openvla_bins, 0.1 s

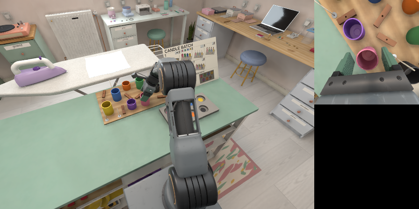R -81 -60 863, -47 62 64, -5 -74 67, 72. Base. Head -26 48. Camera 687, 0 -67 -74

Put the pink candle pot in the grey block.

128 131 131 128 128 128 195 128 128 128 128 128
